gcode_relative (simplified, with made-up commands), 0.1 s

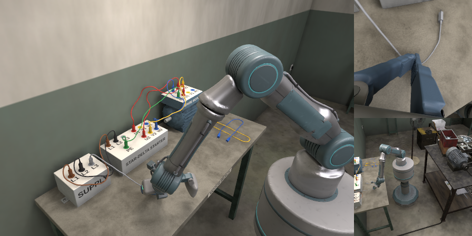R 369 447 19, 56 -16 -82, -30 -95 -2, 0. Base. Camera -196 765 731, 70 -50 -52, -56 -83 4

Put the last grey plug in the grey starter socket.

G91 G1 X2.1 Y0.7 Z10.5
